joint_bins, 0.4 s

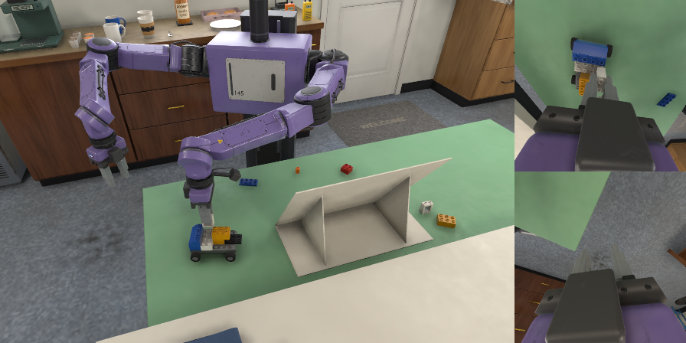R joints 119 62 56 98 -49 -96 -8, 514 -341 153, 0 0 -100, 93 -37 0, 41. L joints 92 -1 80 54 -51 -100 7, 575 -42 110, -1 0 -100, -98 -20 1, 15. Torso joints 654. Base. Camera 1196 266 787, -76 -20 -62, -22 97 -3

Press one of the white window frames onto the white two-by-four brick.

128 128 128 128 128 128 128 110 122 127 131 125 121 131 126 17 128 128 128 128
